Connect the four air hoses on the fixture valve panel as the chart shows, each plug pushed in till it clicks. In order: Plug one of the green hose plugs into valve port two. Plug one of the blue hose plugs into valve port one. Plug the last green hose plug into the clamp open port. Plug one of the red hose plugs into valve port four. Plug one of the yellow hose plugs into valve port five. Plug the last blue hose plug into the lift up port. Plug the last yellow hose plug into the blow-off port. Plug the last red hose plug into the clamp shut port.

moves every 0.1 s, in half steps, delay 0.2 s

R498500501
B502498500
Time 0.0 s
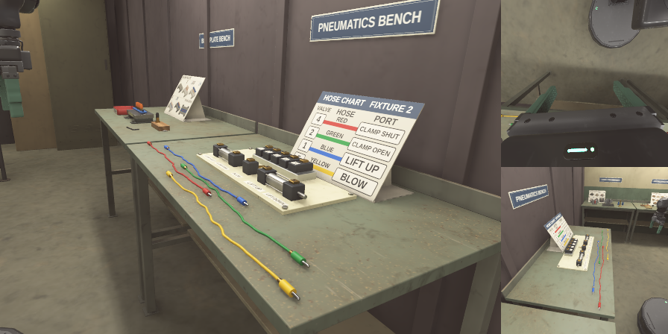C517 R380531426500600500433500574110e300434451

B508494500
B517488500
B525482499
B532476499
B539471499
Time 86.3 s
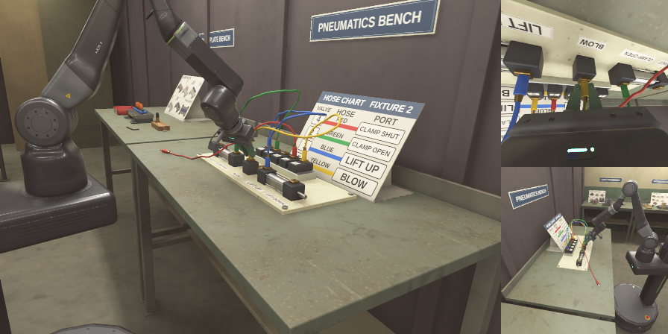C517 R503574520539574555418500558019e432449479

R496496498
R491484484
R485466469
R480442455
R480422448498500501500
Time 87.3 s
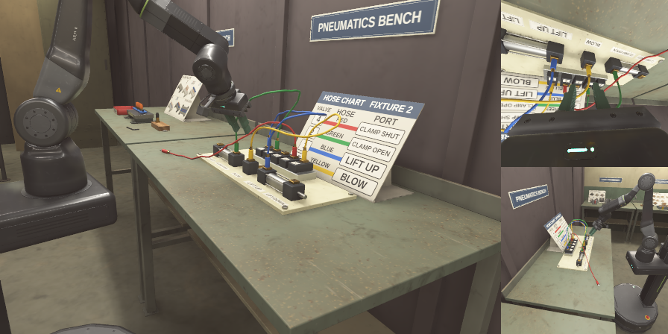C517 R494546503531584545418500557031e405436470

R425414519467500523500
R415434543466500522500
R410454559467502523500
R411476568470516524500
R418492568473532524500
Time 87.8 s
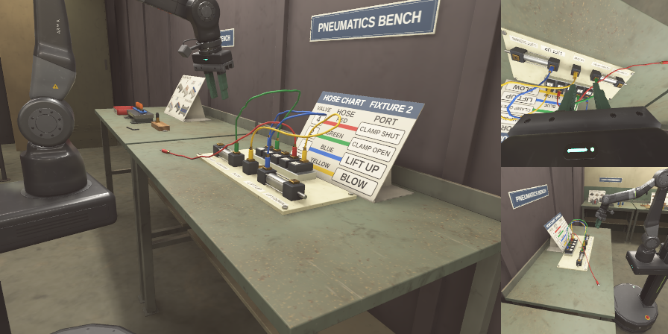C517 R477527507515597520418500558031e389433468

R424506569476540525500
R428514571479542525500
R427520574481542526500
R430526574482542527500
R432532573486544529500
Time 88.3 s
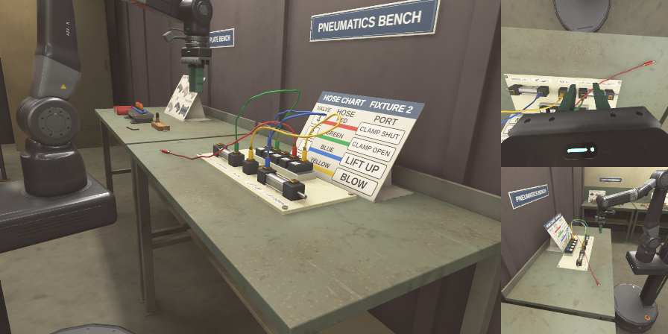C517 R455527527493600495443500582031e391434478

R433536575488544531500
R434540573490542531500
R438544576493542532500
R440550574496544532500
R444554574497544534500
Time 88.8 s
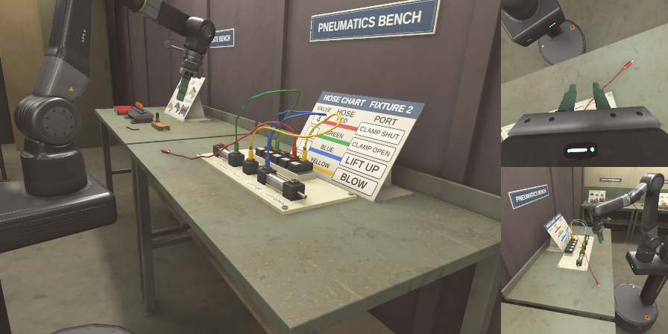C517 R439536545467594491475500597031e397438491

R449558573500544534500
R453562572503544532500
R459566566506544533500
R464572563508544531500
R473578559509546530500
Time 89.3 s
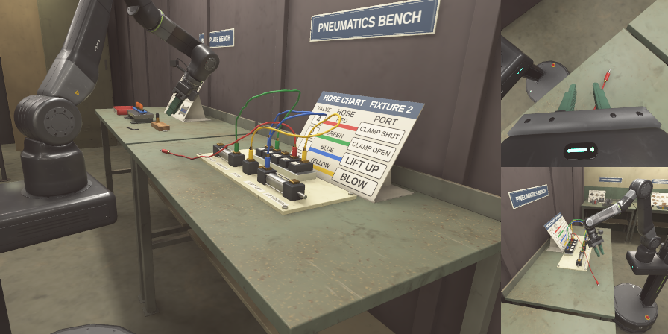C517 R426551564441580509515500599031e407446505

R481582556511546526500
R492584545510542517500
R500580532505538507500
R502564520501524502500
R503544510502510499500
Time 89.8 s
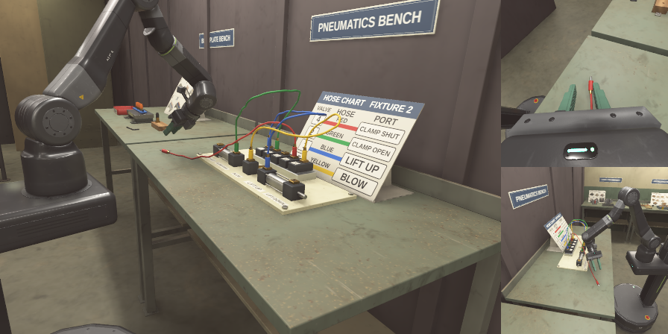C517 R422574579436564541554500584031e419458518

R502522503502504499500
R500506500
R499500498
hold
hold
hold
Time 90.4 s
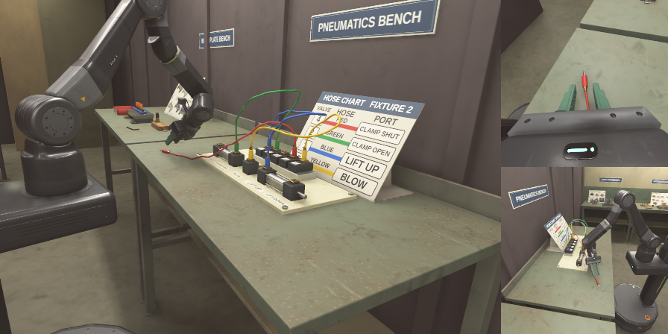C517 R422580580438564545558500581031e422462521

hold
R500500497
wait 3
R489504505
R478512513
R468526520500498500500
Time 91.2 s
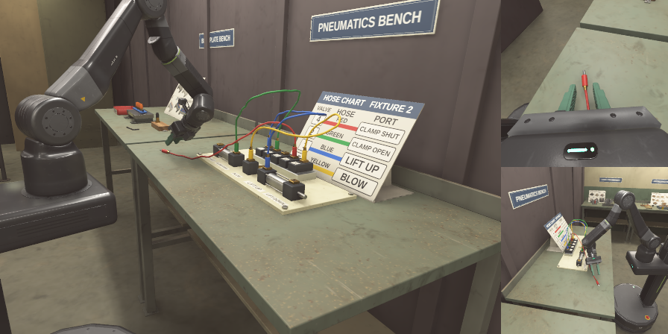C517 R422580580438564545558500581031e422462521

R466534522
R474534516
R484526509
R492518503
R497512500500500500500
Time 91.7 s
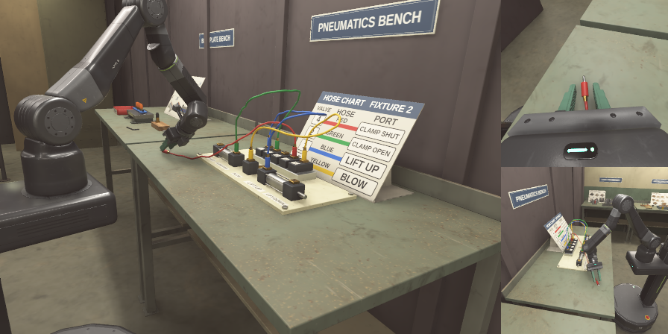C517 R415588585437564544557500582031e421466527

hold
R500502497
R499500498500500500468
hold
hold
hold
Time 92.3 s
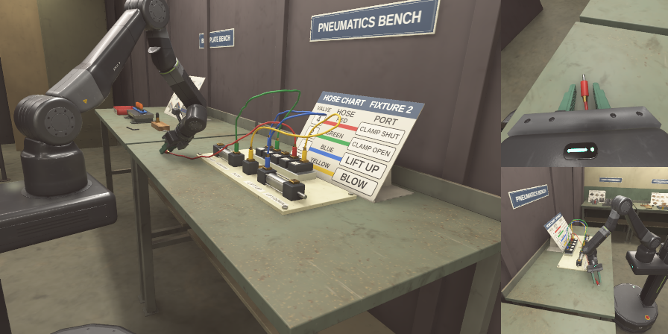C517 R415590586437564544557500582031e421468529

hold
hold
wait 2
R505478497500498500500
R509458496499494498500
R520446491496490491500
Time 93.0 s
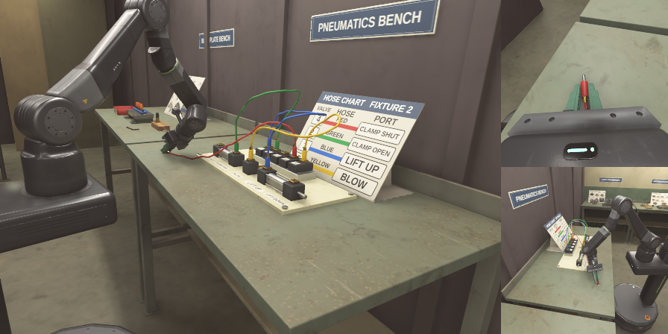C517 R415590586437564544557500582013e421468529

R530448486489486481500
R538456485482486471500
R541466485478486462500
R543472484477488457500
R547474484479488456500
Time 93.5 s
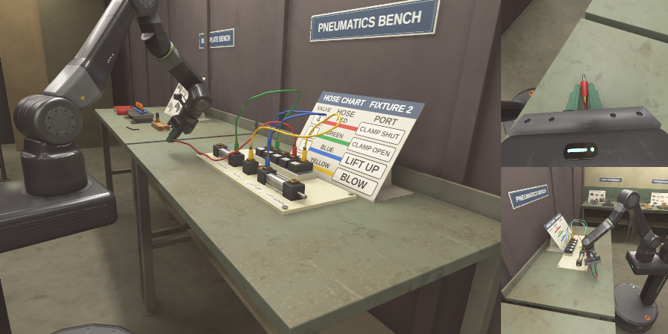C517 R423577583447580528547500588013e413458522

R552476483480488455500
R554476483480488455500
R554476483481488452500
R554478483482486454500
R556478482484488453500
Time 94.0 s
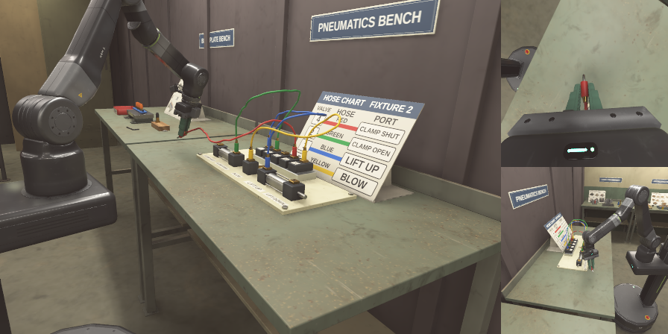C517 R437570578482598507538500593013e404452519

R559480483484488453500
R557480484485488452500
R558480486486488453500
R560480484488486452500
R560482484488486452500
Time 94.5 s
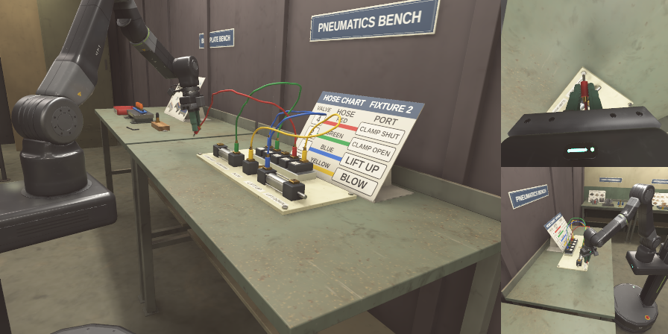C517 R453565575523597493527500596013e398451519

R561484486490488451500
R560488487491488453500
R555498488494488460500
R546508489498488472500
R529520492500492486500
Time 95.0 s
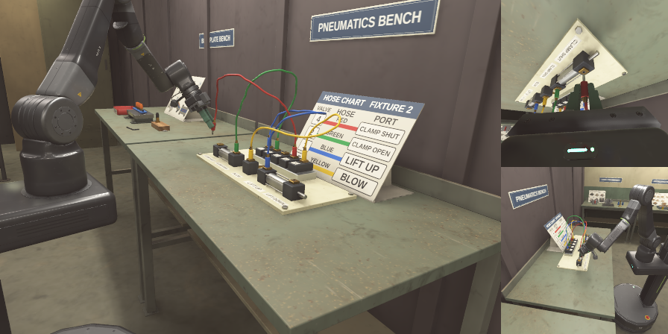C517 R467562572559580489517501599013e399452520

R511526495
R502518496499500498500
R500506497
hold
hold
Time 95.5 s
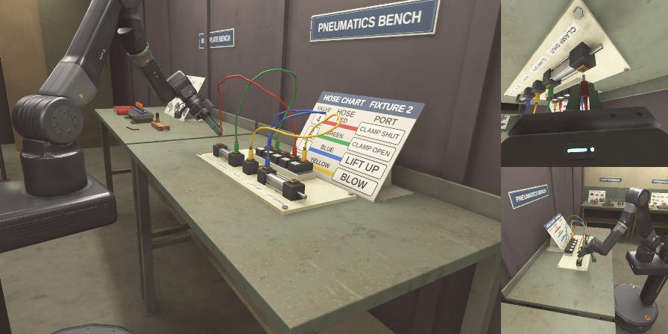C517 R472566571567574491513500599013e403455523

hold
R499506498
R499512496
R499516496
R500514497502500499500
R499514498
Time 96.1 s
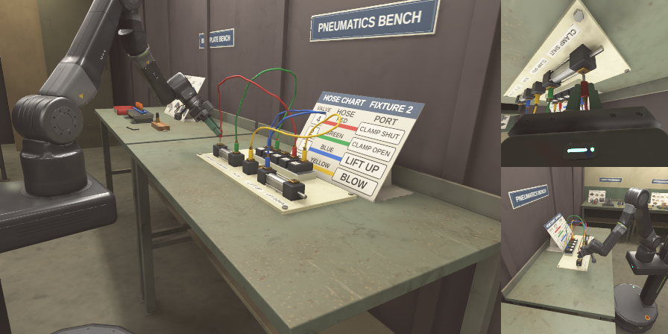C517 R472568571567574491513500599013e403456524

R499510498
R499506498
hold
hold
R500516497
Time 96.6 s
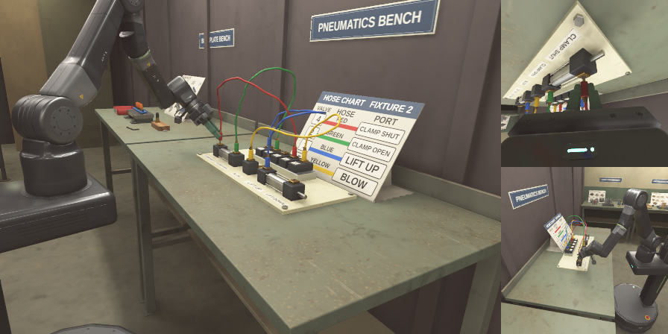C517 R472571571567573491513500599013e404458526

R500528497500500503500
R502528499
R502524499
R503526498
R500522497
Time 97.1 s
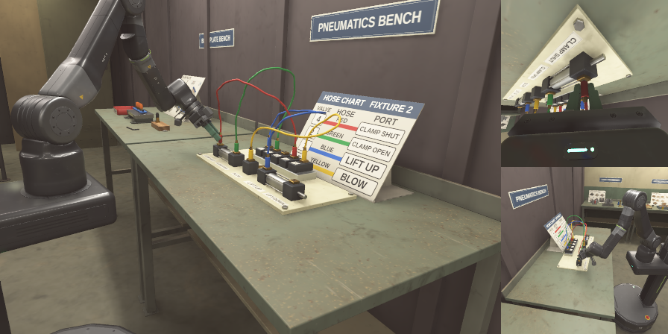C517 R472574571567573491513500599013e405459528

R502524499
hold
R503520498
R502512496
hold
hold
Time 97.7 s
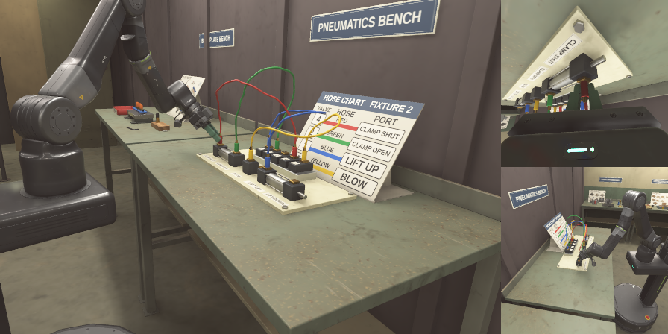C517 R472574571568573491513500599013e405460528

R500504497501500502500
R499500498500500500518
R499498498
hold
hold
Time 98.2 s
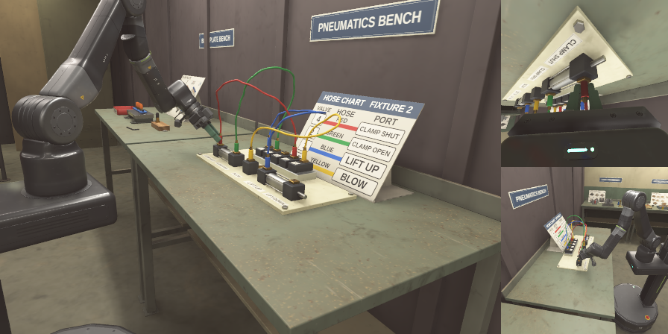C517 R472574571568573491513500599015e405459528

R495496496
R479490498
R457482501
R433470503
R418456502
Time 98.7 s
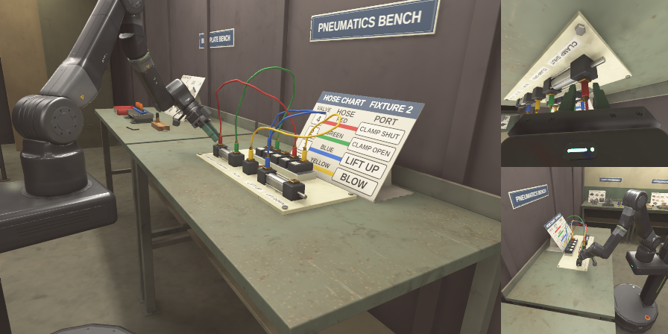C517 R468572571568573491513500599031e402458527

R407444500501500504500
R401438499501500509500
R400434497502500513500
R402432496500500514500
R403430498500500514500
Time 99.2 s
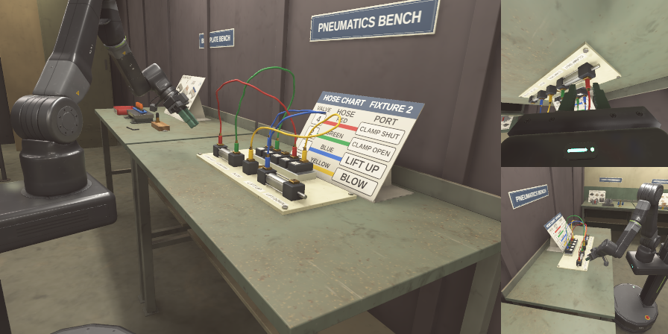C517 R446559572565576492512500599031e389450520

R404430497502502516500
R416436496502502513500
R430446495501500512500
R450460499501500509500
R467472499500500507500
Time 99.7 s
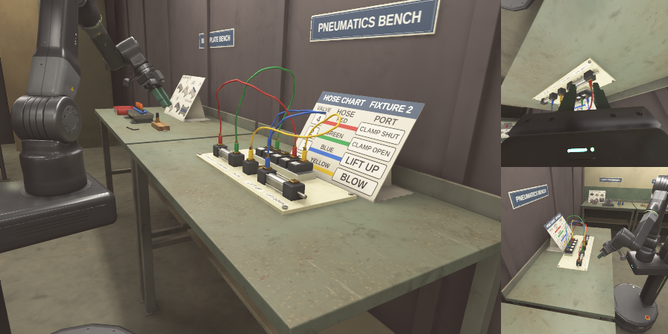C517 R422542571555583494513499599031e377440503

R484486499
hold
R500500497
hold
hold
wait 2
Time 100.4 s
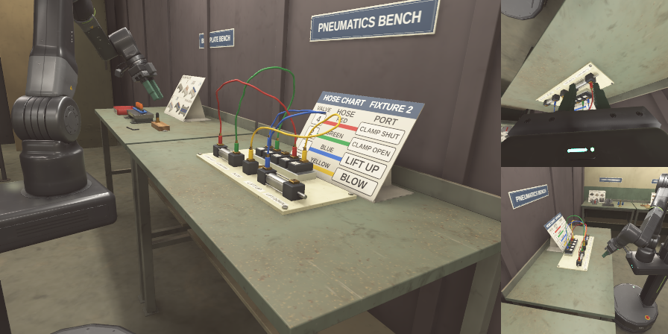C517 R415537571552585494512500599031e375438498

R503500498
hold
hold
hold
hold
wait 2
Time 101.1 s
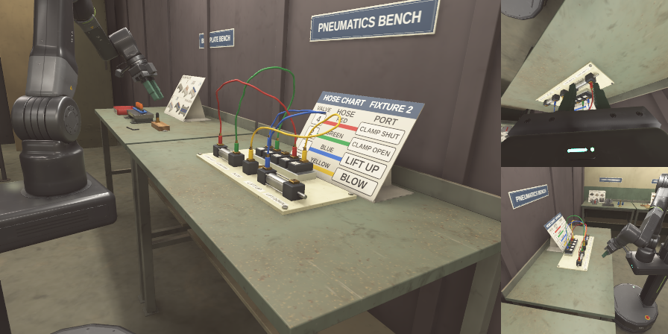C517 R416537571552585494512500599031e375438498

hold
hold
hold
hold
hold
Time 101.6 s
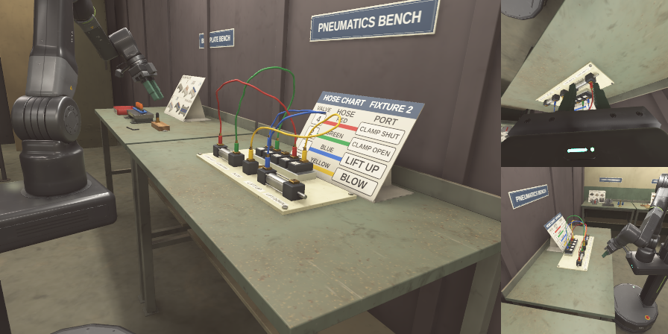C517 R416537571552585494512500599031e375438498

done
